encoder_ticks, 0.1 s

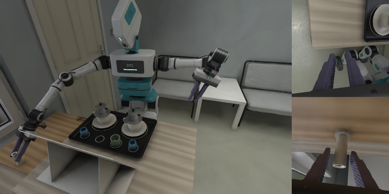R joints 79 42 -116 37 -91 21 31, 722 -562 723, 66 -25 -71, 35 94 0, 48. L joints 121 77 -98 86 -64 108 17, 401 427 1004, 0 -34 -94, 0 -94 34, 24. Torso joints 264. Base. Camera 1139 301 1438, -85 -16 -50, -17 98 -3
2943,2531,730,2470,1013,2283,2401,48,3425,2929,932,3028,1320,3281,2237,24,264,0,0,2048

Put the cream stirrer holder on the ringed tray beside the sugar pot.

2944,2531,729,2471,1011,2284,2402,8,3425,2929,932,3028,1320,3281,2237,24,264,0,0,2048
